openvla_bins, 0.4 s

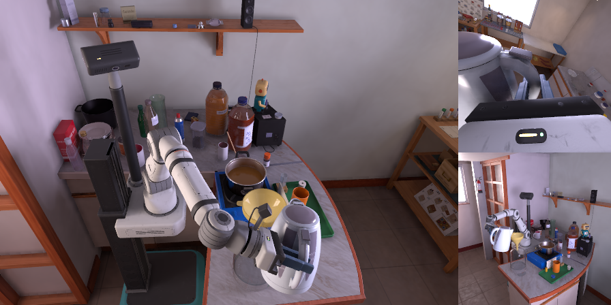R 178 259 679, 92 38 7, -1 21 -98, 21. Base. Camera 2037, 4 -77 -63

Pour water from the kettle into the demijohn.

183 100 173 154 136 132 0 128 128 128
